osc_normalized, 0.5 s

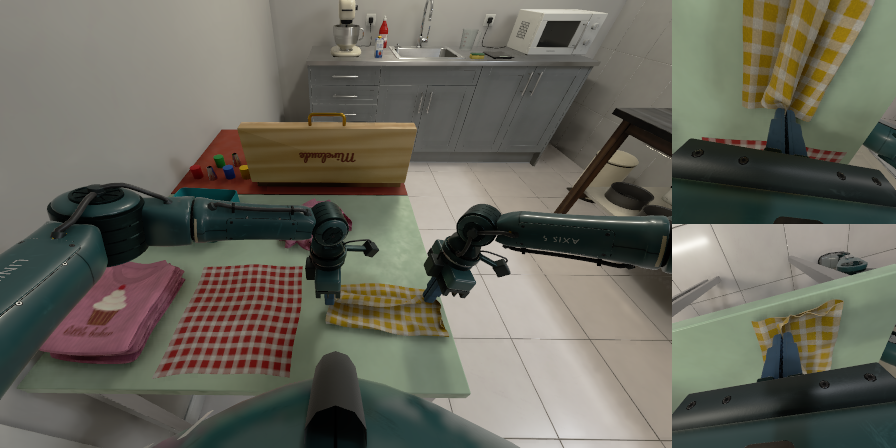R 428 -210 835, -7 20 -98, -100 1 7, 2. L 422 14 836, -9 0 -100, -100 1 9, 2. Base. Head 0 43. Camera 112 0 1349, 73 0 -68, 0 -100 0

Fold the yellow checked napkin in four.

[0.026, 0.000, -0.058, 0.000, 0.000, 0.000, 1.00, 0.027, -0.001, -0.064, 0.000, 0.000, 0.000, 0.98, 0.000, 0.000, 0.000, 0.000, 0.000]
